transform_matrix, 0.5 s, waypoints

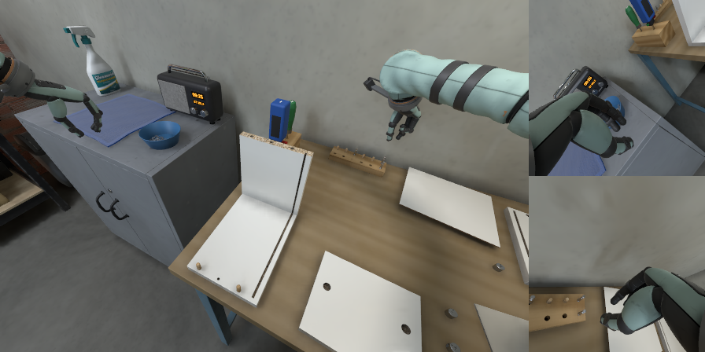R 573 -510 147, 1 0 -100, 4 -100 0, 9, tips 13 24 104, 13 54 105, 5 37 63. L 668 255 187, 0 0 -100, -66 75 0, 18, tips 13 -24 105, 20 -55 105, 6 -55 105. Base. Head -14 32. Camera 179 -22 441, 71 -20 -68, -24 -97 4
right matrix: 0.999 0.036 0.009 0.573 0.035 -0.999 0.004 -0.510 0.009 -0.004 -1.000 0.147; gripper: 0.009; thumb: 0.013 0.024 0.104; index: 0.013 0.054 0.105; middle: 0.005 0.037 0.063
left matrix: -0.754 -0.657 0.000 0.668 -0.657 0.754 0.003 0.255 -0.003 0.002 -1.000 0.187; gripper: 0.018; thumb: 0.013 -0.024 0.105; index: 0.020 -0.055 0.105; middle: 0.006 -0.055 0.105
base: 0.000 0.000 0.000
head: -0.245 0.563

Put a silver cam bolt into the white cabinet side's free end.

right matrix: 0.985 -0.170 -0.001 0.578 -0.170 -0.985 0.002 -0.529 -0.002 -0.002 -1.000 0.056; gripper: 0.010; thumb: 0.012 0.024 0.105; index: 0.012 0.054 0.105
left matrix: -0.754 -0.657 -0.001 0.668 -0.657 0.754 0.002 0.255 -0.001 0.002 -1.000 0.188; gripper: 0.017; thumb: 0.013 -0.024 0.104; index: 0.020 -0.054 0.105
